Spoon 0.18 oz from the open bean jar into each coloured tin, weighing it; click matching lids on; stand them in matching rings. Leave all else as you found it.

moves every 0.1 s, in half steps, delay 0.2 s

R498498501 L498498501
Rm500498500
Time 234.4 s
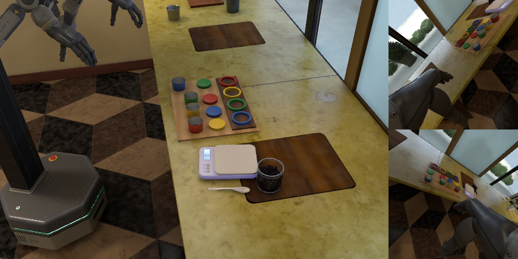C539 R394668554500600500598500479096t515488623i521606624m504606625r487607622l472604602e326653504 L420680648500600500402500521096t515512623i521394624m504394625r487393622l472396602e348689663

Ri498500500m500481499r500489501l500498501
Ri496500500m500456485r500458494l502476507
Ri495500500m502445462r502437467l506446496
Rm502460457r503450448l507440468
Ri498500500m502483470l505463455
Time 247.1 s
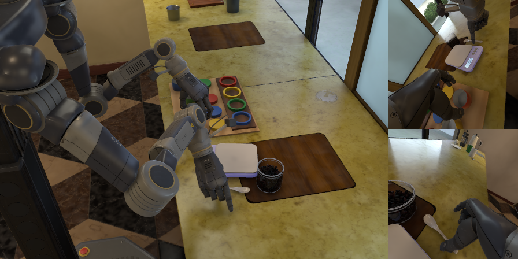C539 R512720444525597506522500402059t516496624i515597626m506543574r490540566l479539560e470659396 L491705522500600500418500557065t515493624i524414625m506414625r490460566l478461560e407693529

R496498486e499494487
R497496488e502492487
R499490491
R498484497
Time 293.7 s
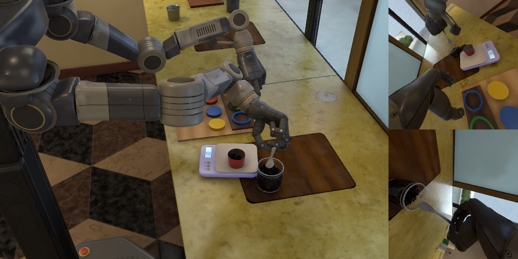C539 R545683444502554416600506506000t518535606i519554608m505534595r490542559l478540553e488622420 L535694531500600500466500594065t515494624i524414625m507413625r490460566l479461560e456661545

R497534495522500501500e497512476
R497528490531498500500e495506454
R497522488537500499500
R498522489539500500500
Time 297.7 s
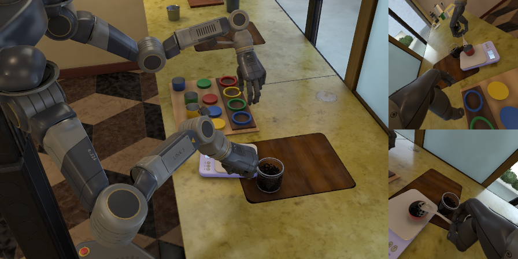C539 R524702450502600508599497510000t518535606i519554608m505534595r490542559l478540553e464644373 L535694531500600500466500594065t515494624i524414625m507413625r490460566l479461560e456661545

R498480515460500499500
R497476518458500500500
R496472521455500499500e558460589
R497470525451500499500e554462601
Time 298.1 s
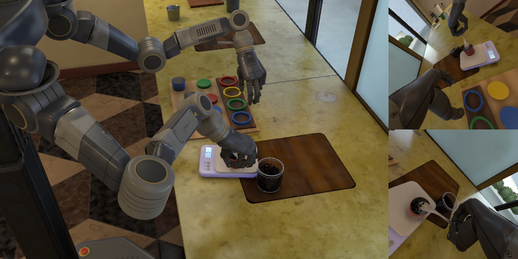C539 R524698452503597475599500511000t518535606i519554608m505534595r490542559l478540553e476636386 L535694531500600500466500594065t515494624i524414625m507413625r490460566l479461560e456661545

R499472529451500499500e544468609
R496474533451500499500e533476613
R497476534451500499500e522480615
R496480535451500499500
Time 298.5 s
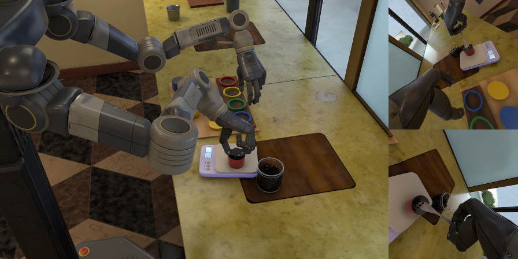C539 R524692457503583445599503510000t518535606i519554608m505534595r490542559l478540553e486629409 L535694531500600500466500594065t515494624i524414625m507413625r490460566l479461560e456661545

R498484532460500499500
R497488523471500499500
R497482511483500499500
R498472501493500500500
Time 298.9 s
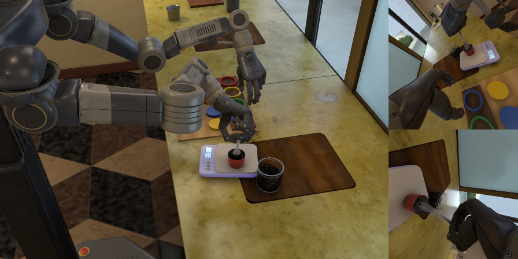C539 R523687463503560420600506508000t518535606i519554608m505534595r490542559l478540553e487627429 L535694531500600500466500594065t515494624i524414625m507413625r490460566l479461560e456661545

R509464488497500499500
R521464476497500499500
R536476462
R548492452e503484466
